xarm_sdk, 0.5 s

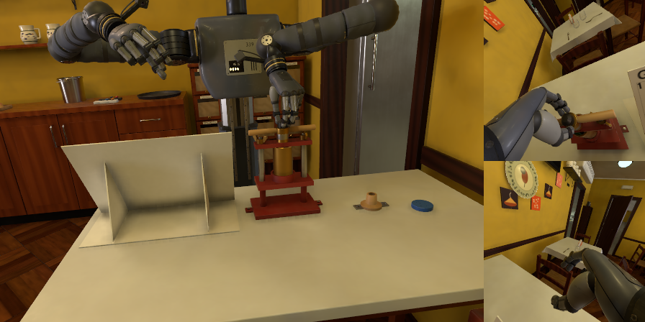R 526 -248 435, 21 54 -81, 93 15 34, 59, tips 15 10 124, 24 84 125, 6 84 125, -10 40 66, -22 39 60. L 407 47 267, -2 -5 -100, -96 -27 3, 27, tips 15 -25 124, 23 -67 125, 7 -67 125, -10 -43 56, -22 -42 51. Camera 1268 -207 465, -93 15 -33, 17 98 -6
right.set_servo_cartesian([526.3, -247.9, 435.2, 157.5, -28.2, 110.4])
right.set_gripper_position(527)
right.move_thumb(14.7, 9.5, 124.3)
right.move_index(23.9, 83.7, 125.5)
right.move_middle(6.0, 84.3, 125.3)
right.move_ring(-9.9, 40.5, 65.8)
right.move_little(-21.5, 38.9, 59.6)
left.set_servo_cartesian([407.2, 47.1, 267.0, 178.4, -2.3, -74.5])
left.set_gripper_position(237)
left.move_thumb(14.7, -25.0, 124.4)
left.move_index(23.1, -66.7, 125.2)
left.move_middle(6.8, -66.7, 125.4)
left.move_ring(-10.2, -42.8, 56.3)
left.move_little(-21.9, -41.9, 51.0)

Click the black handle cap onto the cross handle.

right.set_servo_cartesian([526.5, -247.8, 435.0, 157.6, -28.2, 110.5])
right.set_gripper_position(523)
right.move_thumb(14.7, 9.4, 124.3)
right.move_index(24.0, 84.0, 125.5)
right.move_middle(6.0, 84.4, 125.3)
right.move_ring(-9.9, 40.5, 65.7)
right.move_little(-21.2, 39.0, 59.1)
left.set_servo_cartesian([434.9, 60.1, 303.2, 180.0, -4.8, -76.8])
left.set_gripper_position(299)
left.move_thumb(14.6, -21.2, 124.4)
left.move_index(23.9, -71.9, 125.2)
left.move_middle(6.7, -72.7, 125.4)
left.move_ring(-10.1, -39.5, 64.0)
left.move_little(-21.7, -39.9, 57.7)
